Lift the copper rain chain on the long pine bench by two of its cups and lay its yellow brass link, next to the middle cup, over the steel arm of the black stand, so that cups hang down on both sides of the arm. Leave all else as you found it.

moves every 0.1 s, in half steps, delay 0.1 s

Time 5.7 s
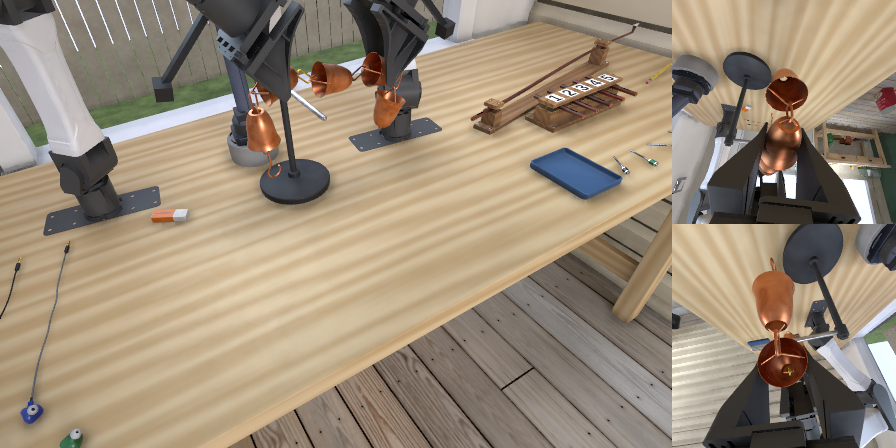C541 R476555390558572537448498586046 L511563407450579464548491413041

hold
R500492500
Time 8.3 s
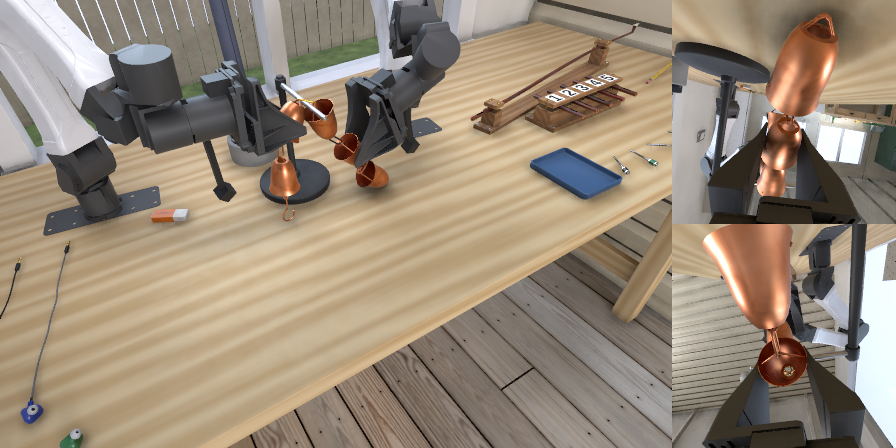C541 R479568392585502552448503585046 L497593398422538451551493414041

hold
hold
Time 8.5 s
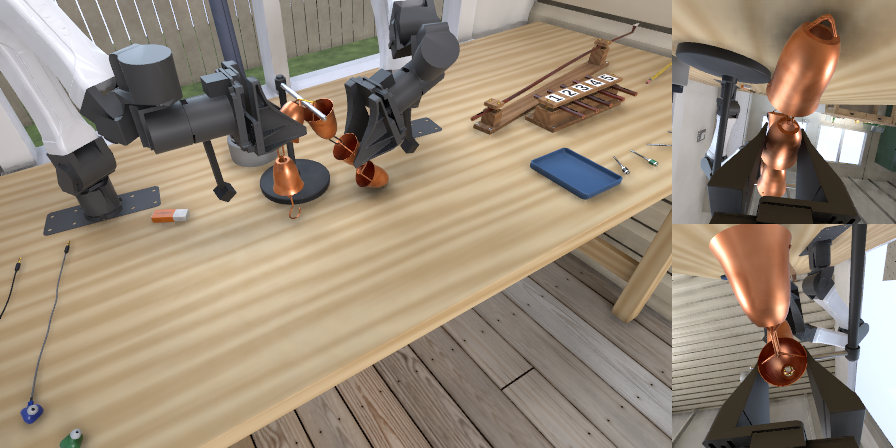C541 R479568392585502552448503585046 L497593398422538451550493414041

hold
hold
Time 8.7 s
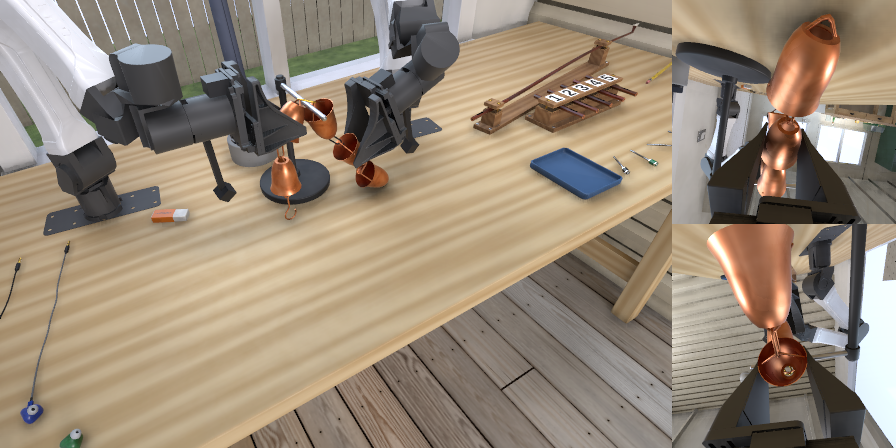C541 R479568392585502552448503585046 L497593398422538451550493414041

hold
R497500500501500498529 L498498499500502500534
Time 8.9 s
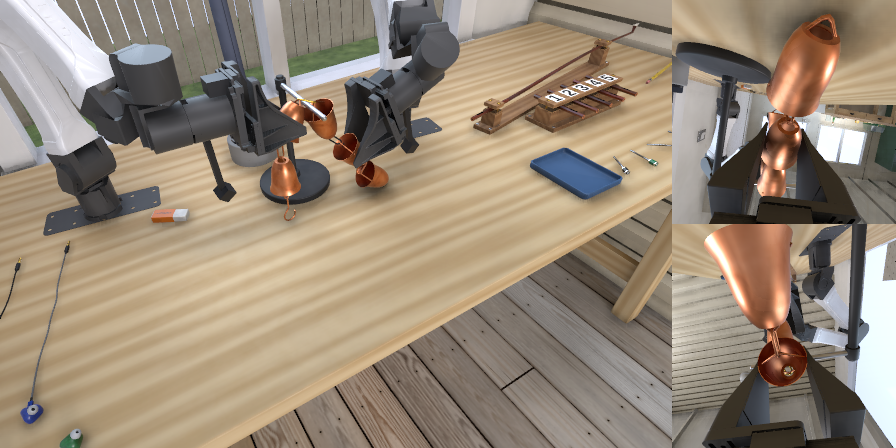C541 R479568392585502552448503585046 L497593398422538451550493414041

hold
hold
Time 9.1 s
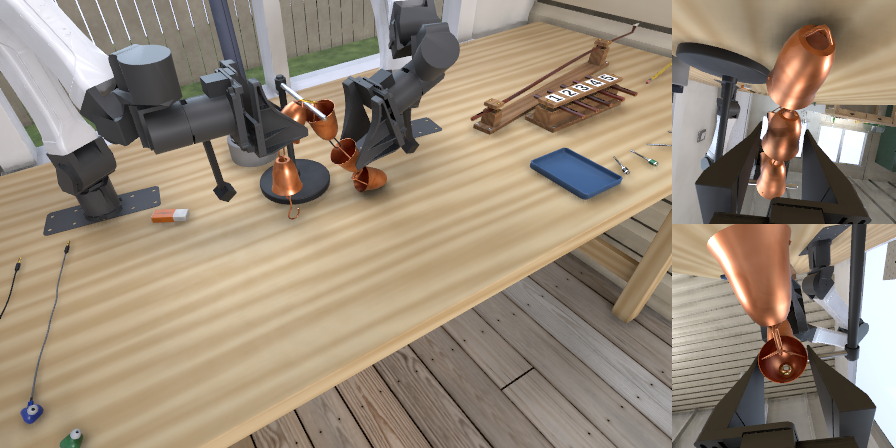C541 R479568392585501552448503585075 L497593398421539452550494414074

hold
R495500496499500502500 L503496502
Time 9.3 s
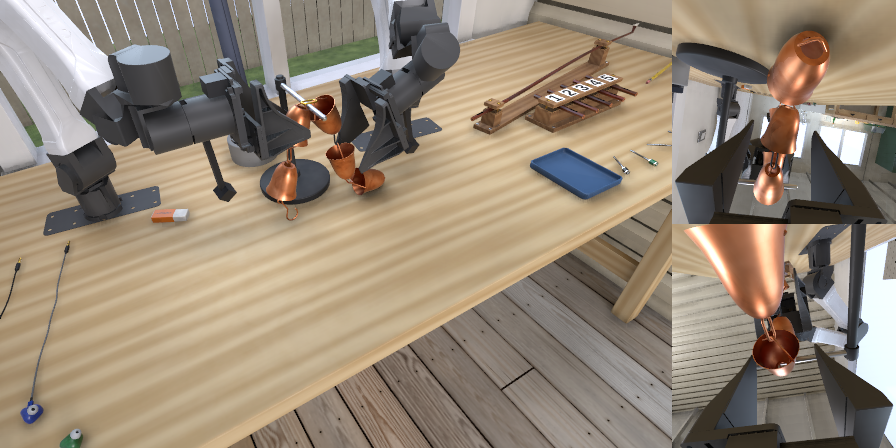C541 R479568392585501552448503585075 L497593398421539452550494414075

R481498486493500510500 L519486514502500497500
R460492473489500519500 L541474525505500489500
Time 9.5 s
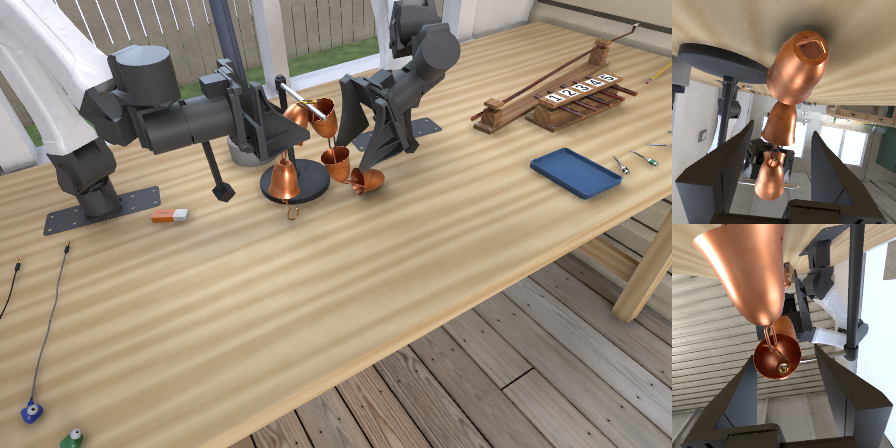C541 R478568391585505552448503585075 L499592400422540452550494414075

R437474457482502529500 L566454538509496481500
R424462452479502532500 L578444546509496477500
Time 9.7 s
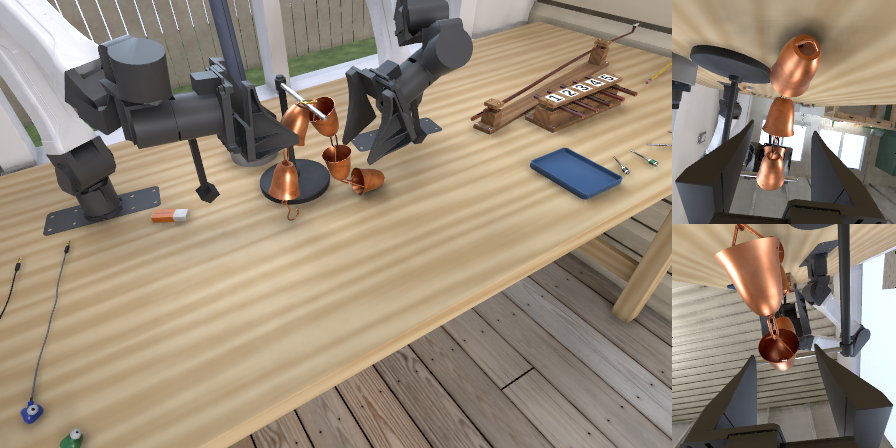C541 R472567387585515551448502585075 L505589403425545452551493414075

R431456462482502529500 L569444545510496480500
R450462476488500521500 L548458532509496484500
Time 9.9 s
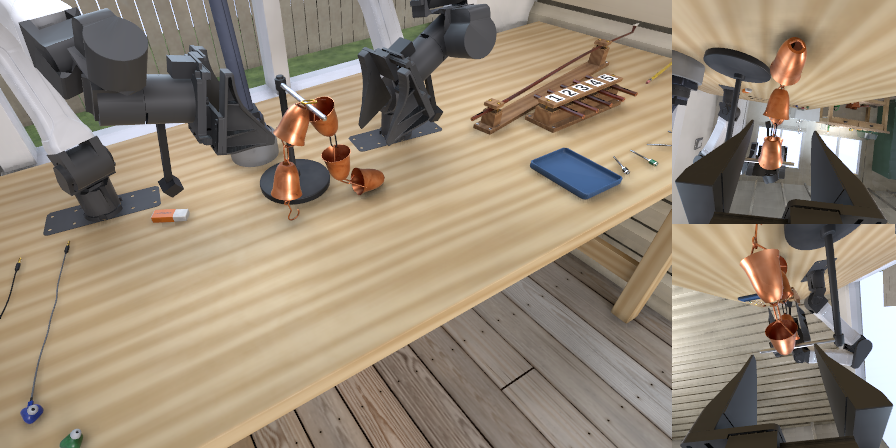C541 R465563382583528549449502586075 L512583407429552453551492415075

R474474488 L526476519
hold
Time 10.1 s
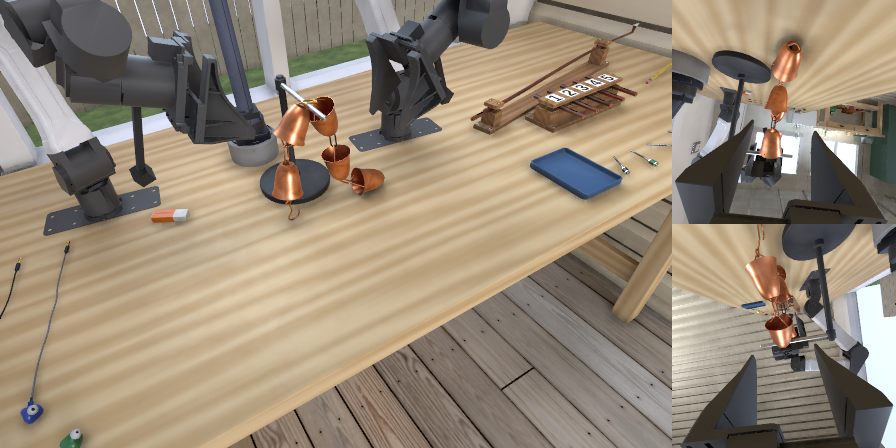C541 R462560381581533548448502586075 L515580409432556453552492415075

L504496501
R500496497498502499500
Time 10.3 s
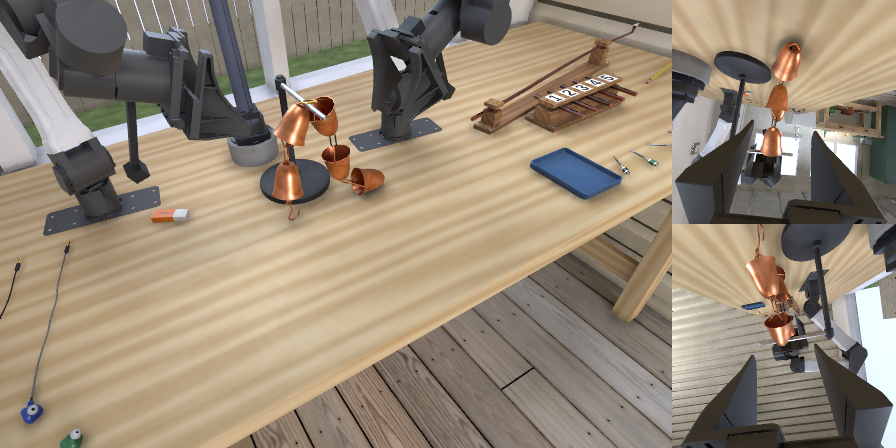C541 R462560381581533548448502586075 L515580410431556453552493415075

hold
hold
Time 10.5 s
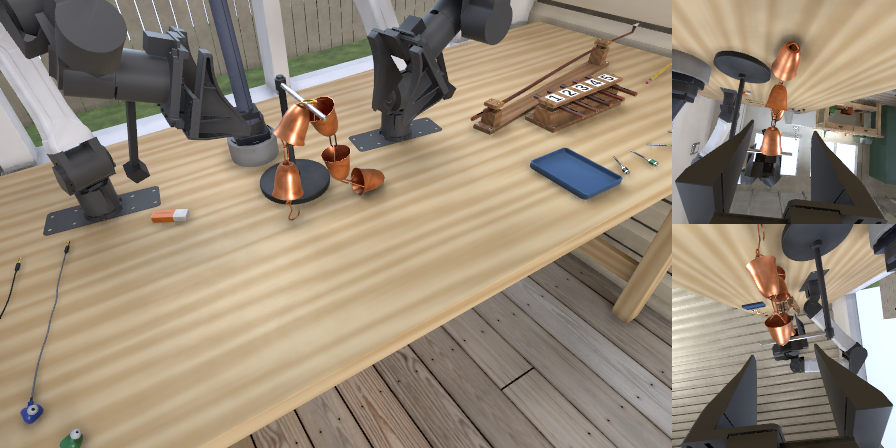C541 R462560381581533548449502586075 L515580410431556453552493415075

L503500500
hold
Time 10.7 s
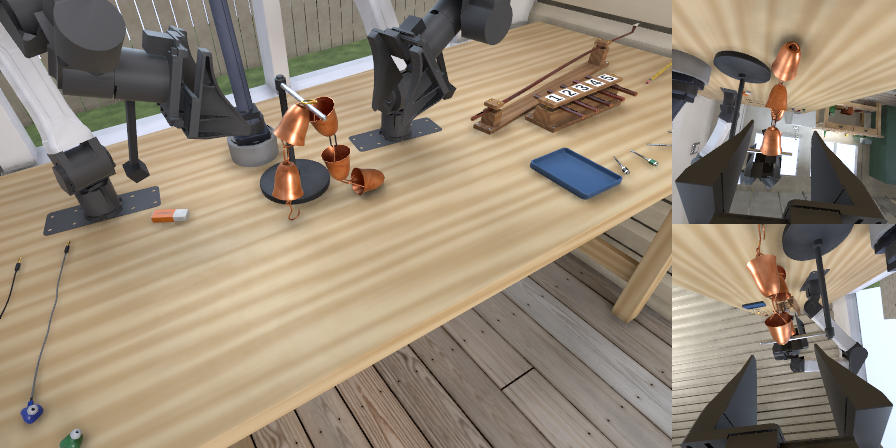C541 R462560381581533548449503586075 L515580409432556453552492415075

hold
hold
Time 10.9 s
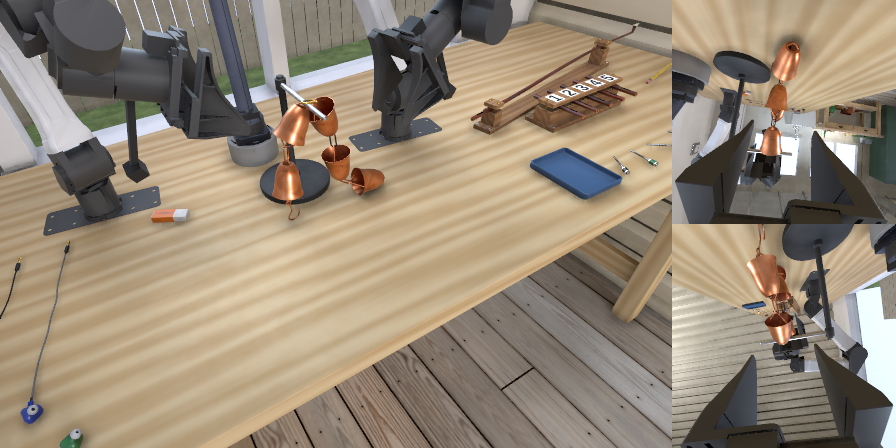C541 R462560381581533548449503586075 L515580409432556453552492415075

hold
hold
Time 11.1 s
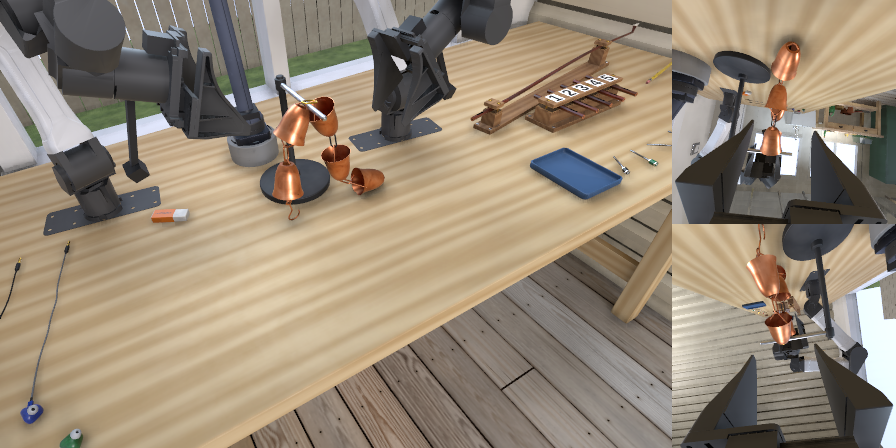C541 R462560381581533548449503586075 L515580409432556453552492415075

hold
hold
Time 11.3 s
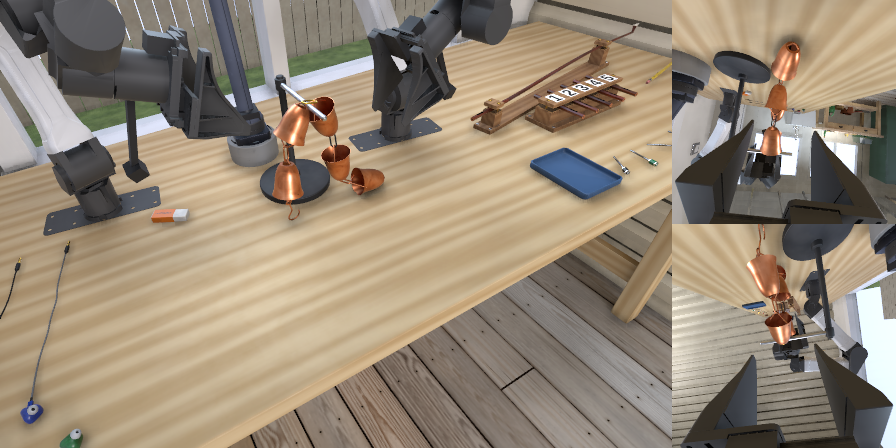C541 R462560381581533548449503586075 L515580409432556453552492415075

done
